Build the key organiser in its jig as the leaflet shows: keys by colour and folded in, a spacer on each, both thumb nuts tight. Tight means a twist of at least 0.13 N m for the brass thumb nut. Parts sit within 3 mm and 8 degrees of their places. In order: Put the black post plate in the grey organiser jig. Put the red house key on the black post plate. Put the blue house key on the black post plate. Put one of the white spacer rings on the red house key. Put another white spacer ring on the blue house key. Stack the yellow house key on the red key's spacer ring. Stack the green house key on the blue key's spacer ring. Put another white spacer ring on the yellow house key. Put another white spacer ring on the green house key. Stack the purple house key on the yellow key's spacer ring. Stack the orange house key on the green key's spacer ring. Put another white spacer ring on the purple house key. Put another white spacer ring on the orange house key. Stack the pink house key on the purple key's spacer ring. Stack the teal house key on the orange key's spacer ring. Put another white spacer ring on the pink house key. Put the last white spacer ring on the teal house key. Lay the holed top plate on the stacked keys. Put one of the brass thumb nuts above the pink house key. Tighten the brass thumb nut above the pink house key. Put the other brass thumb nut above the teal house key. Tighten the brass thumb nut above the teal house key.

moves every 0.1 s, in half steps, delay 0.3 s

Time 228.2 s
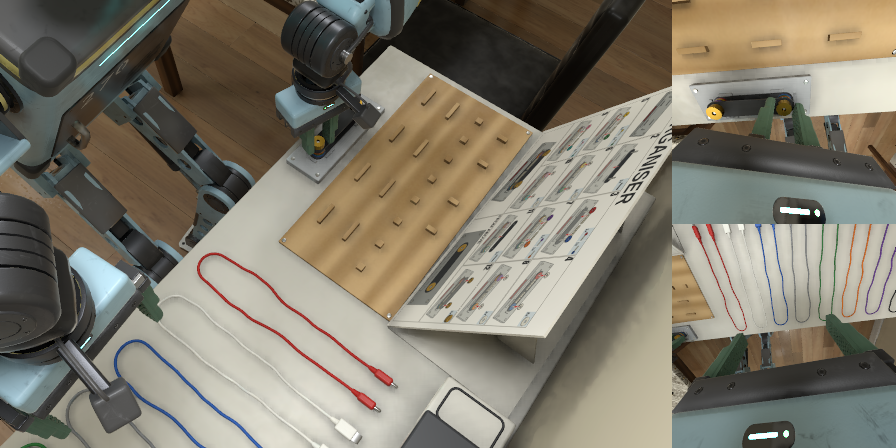C562 R457637286501600499446500416110e389617271 L503695386501600501432501427026e546629449

L500498500500390500500
L500500500500396500500e500494502
L500502500500434500500
L500500500500478500484
hold
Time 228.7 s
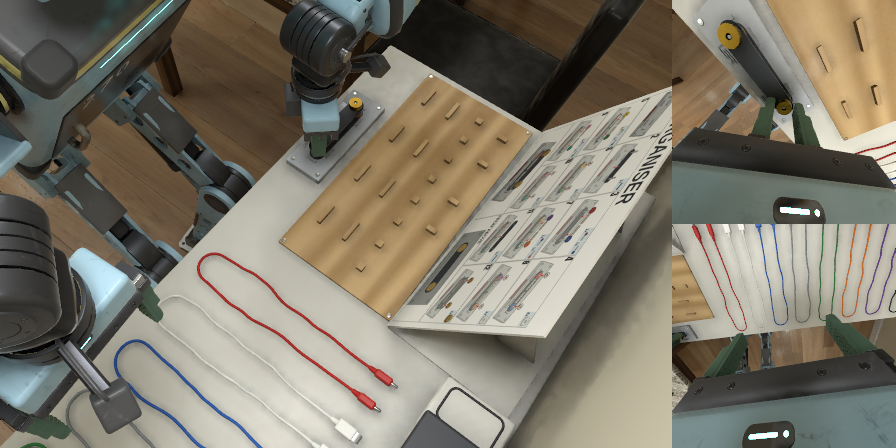C562 R457637286501600499446500416110e389617271 L503695386501600500519500402026e546629449

hold
hold
hold
hold
L500500500500548500500
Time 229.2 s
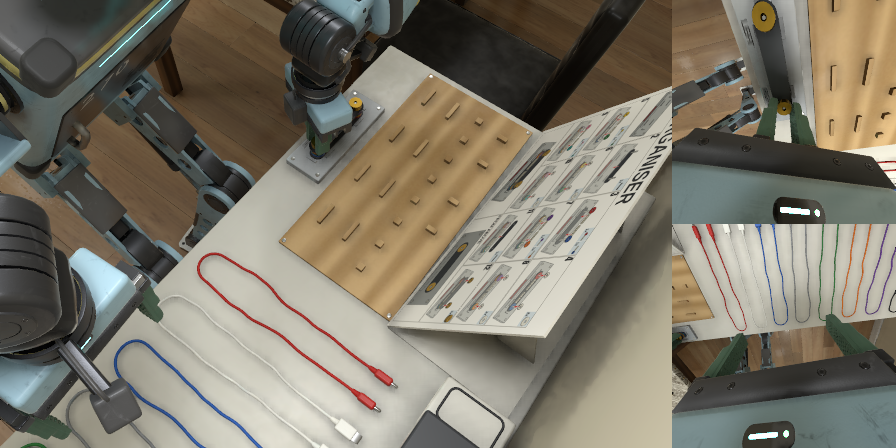C562 R457637286501600499446500416110e389617271 L503695386501600500547499411019e546628449

L500502500500598500500
L500502500500614500500e500502498
L500502500500616500500
L500502500500616500500e500500498
L500502500498616500500
L500502500498616500500e498498499
